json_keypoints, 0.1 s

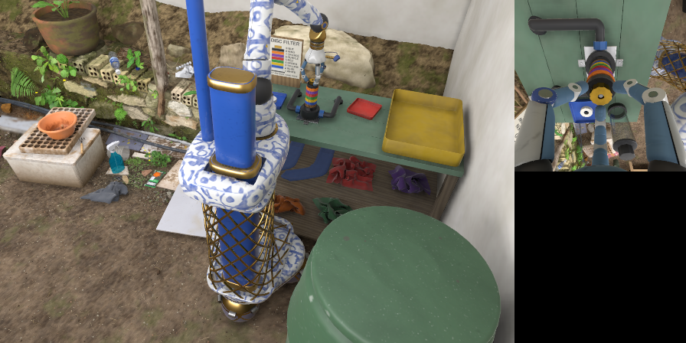R 446 -127 193, 0 0 -100, -85 52 0, 42, tips 0 -28 146, 25 15 146, -25 15 147. Base. Camera -1115 -417 1041, 70 25 -66, 33 -94 0
{"arm": {"points": [445.9, -126.4, 313.4, 472.0, -143.0, 193.5, 419.3, -110.9, 193.4], "thumb": [0.0, -28.3, 146.1], "index": [25.1, 14.7, 146.1], "middle": [-25.1, 14.9, 146.6]}, "base": [0.0, 0.0, 0.000]}

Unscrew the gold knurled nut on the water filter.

{"arm": {"points": [446.3, -125.9, 313.2, 464.7, -138.5, 193.3, 427.5, -114.6, 193.2], "thumb": [0.0, -17.2, 146.1], "index": [16.1, 8.7, 146.1], "middle": [-15.1, 8.9, 146.6]}, "base": [0.2, -0.1, 0.000]}
